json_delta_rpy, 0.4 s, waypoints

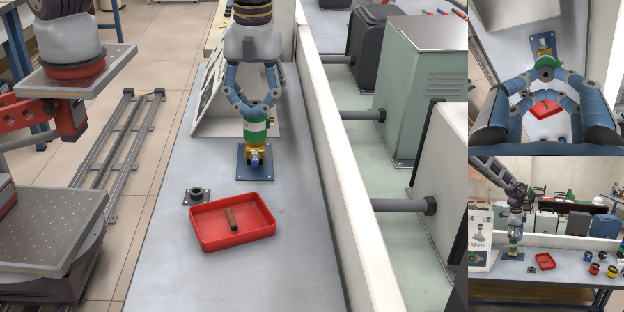R 804 -347 128, 1 0 -100, 100 -7 1, 21, tips 19 -18 146, 18 19 146, -18 5 141, -18 -5 141. Base. Camera 866 -1019 463, -12 83 -54, 99 13 -2

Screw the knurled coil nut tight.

{"arm": {"position": {"x": -14.6, "y": 8.4, "z": 0.0}, "rotation": {"roll": 0.0, "pitch": -0.1, "yaw": -52.4}, "grip": 0.05, "thumb": {"thumb_x": 0.0, "thumb_y": 19.0, "thumb_z": -7.0}, "index": {"index_x": -1.0, "index_y": -27.9, "index_z": -11.9}, "middle": {"middle_x": 0.0, "middle_y": -12.0, "middle_z": -6.0}, "ring": {"ring_x": 0.0, "ring_y": 13.0, "ring_z": -5.9}}, "base": {"forward": 0.1, "left": -0.2, "turn_left": 0.0}}
